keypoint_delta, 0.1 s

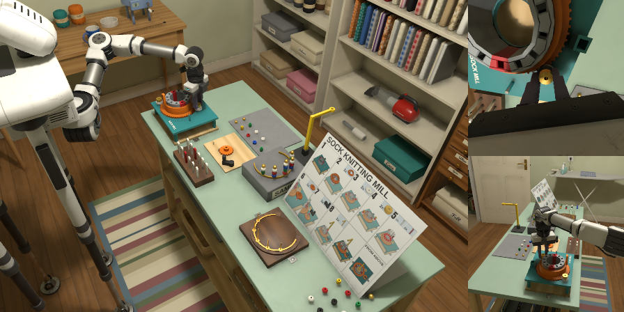R -157 979 1341, 0 100 0, 54 0 84, 23. Base. Camera 1083, 0 69 72, 100 0 0

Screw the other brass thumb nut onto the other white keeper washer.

R500501500504500510497500491
